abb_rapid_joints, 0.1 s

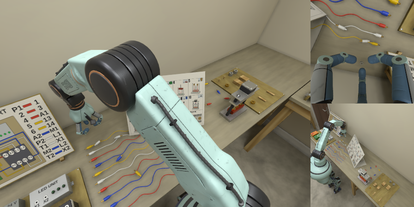R joints -22 38 80 -3 56 -53, 526 214 111, -2 0 -100, 24 97 -1, 30, tips 0 -23 132, 20 11 132, -20 12 132. Torso joints 278. Base. Camera 38 167 696, 56 -37 -74, -55 -84 0
MoveAbsJ [-21.6,37.8,80.5,-3.2,55.5,-52.7], vmax, fine, tool0;
g_MoveTo 30.4;
Set_thumb [0.0,-23.3,132.2];
Set_index [20.0,11.4,132.1];
Set_middle [-20.2,11.6,132.2];
Set_torso [277.8];
Set_base [0.0,0.0,0.0];

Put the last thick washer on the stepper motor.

MoveAbsJ [-20.7,46.4,67.6,-3.2,59.0,-60.7], vmax, fine, tool0;
g_MoveTo 30.3;
Set_thumb [0.0,-23.2,132.2];
Set_index [20.1,11.5,132.1];
Set_middle [-20.3,11.7,132.2];
Set_base [-0.1,-0.1,0.0];
